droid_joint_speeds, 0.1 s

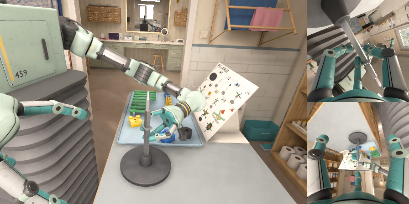R joints 78 81 -65 137 -94 79 80, 349 -233 268, 18 55 -81, -70 65 29, 142, tips 0 -82 147, 71 41 146, -71 41 146. L joints 58 28 -68 65 -81 113 -46, 438 55 130, -59 -76 -25, 79 -61 1, 31, tips 0 24 147, 20 -12 146, -21 -12 147. Torso joints 427. Base. Camera 552 -399 471, -19 88 -43, 97 24 5

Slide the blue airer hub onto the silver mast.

[0.00, 0.00, 0.00, 0.00, 0.00, 0.00, 0.00, 0.00, 0.000, 0.000, 0.000, 0.000, 0.000, 0.000, 0.000, 0.000, 0.000, 0.09, 0.00, -0.06, -0.18, -0.02, 0.18, -0.19, 0.78, 0.000, 0.000, 0.000, 0.000, 0.000, 0.000, 0.000, 0.000, 0.000, 0.000, 0.000, 0.000, 0.00]
